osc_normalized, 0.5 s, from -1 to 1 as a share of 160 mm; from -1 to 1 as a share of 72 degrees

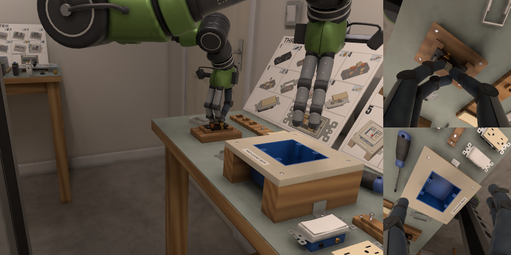R 461 -359 177, -1 0 -100, -77 -64 1, 126, tips 0 -75 146, 12 74 147, -12 74 147. L 464 -4 54, -10 -4 -99, 86 50 -10, 0, tips 0 11 145, 12 -11 147, -12 2 139. Base. Camera 80 -762 310, 35 88 -32, 93 -37 2

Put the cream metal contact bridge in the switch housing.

[0.000, 0.000, 0.000, 0.000, 0.000, 0.000, -1.00, 0.000, 0.000, 0.000, 0.000, 0.000, 0.000, 0.000, 0.000, 0.000, 0.011, 0.001, -0.008, 0.003, -0.043, 0.000, 1.00, 0.000, 0.000, 0.000, 0.000, 0.000, 0.000, 0.000, 0.000, 0.000, 0.000, 0.000, 0.000]
